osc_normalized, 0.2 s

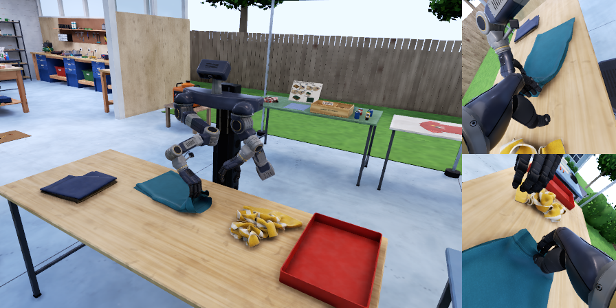R 470 166 871, 0 4 -100, 5 100 4, 0, tips 16 43 122, 22 59 125, 4 58 125, -12 54 122, -28 55 109. L 330 291 936, 0 0 -100, -46 89 0, 57, tips 15 -11 124, 21 -83 126, 4 -83 125, -12 -84 122, -28 -85 109. Base. Camera 1528 967 1627, -81 -46 -37, -51 86 4

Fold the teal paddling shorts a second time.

[-0.002, -0.058, 0.076, 0.013, -0.002, 0.000, 1.00, 0.000, 0.000, 0.000, 0.000, -0.007, 0.001, 0.000, 0.000, 0.000, 0.000, -0.007, 0.002, 0.000, -0.007, 0.000, 0.000, 0.000, 0.000, 0.000, 0.000, 0.000, -0.18, 0.000, 0.000, 0.000, 0.000, 0.000, 0.000, 0.000, 0.000, 0.000, 0.000, 0.000, 0.000, 0.000, 0.000, 0.000, 0.000, 0.000, 0.000]
